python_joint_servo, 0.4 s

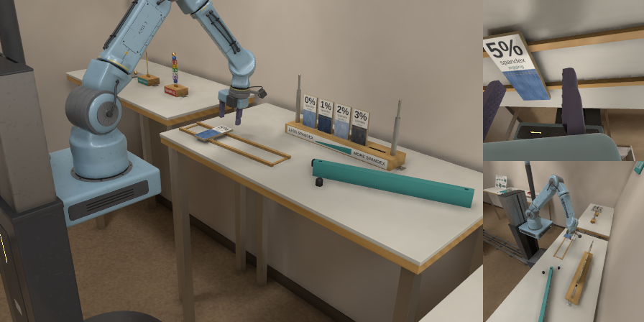R joints -10 38 -22 110 19 47 130, 533 -29 69, -3 11 -99, 8 -99 -11, 66. Torso joints 575. Base. Camera -458 -1183 616, 60 68 -41, 75 -66 0
arm.servo_j([-0.175, 0.668, -0.384, 1.928, 0.329, 0.818, 2.270])
arm.gripper.move(0.066)
torso.move(0.575)
base.move(0.000, 0.000, 0.000)

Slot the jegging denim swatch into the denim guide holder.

arm.servo_j([-0.390, 0.734, -0.497, 1.892, 0.163, 0.973, 2.483])
